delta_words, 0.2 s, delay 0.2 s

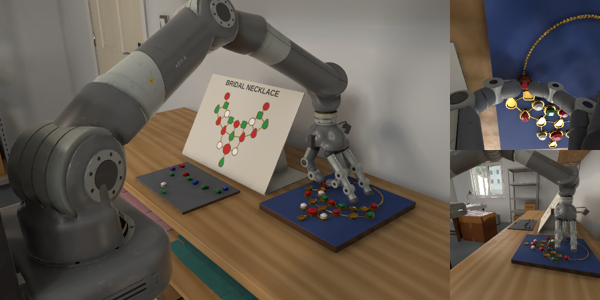R 262 495 1002, 4 100 -5, 59 -6 -80, 9, tips 0 -17 158, 30 115 165, 0 14 160, -30 115 165. Camera 1324, -1 36 93, 100 3 0

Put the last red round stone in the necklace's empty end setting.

R down 1 open 2t500498500i500500500m500501500r500500500
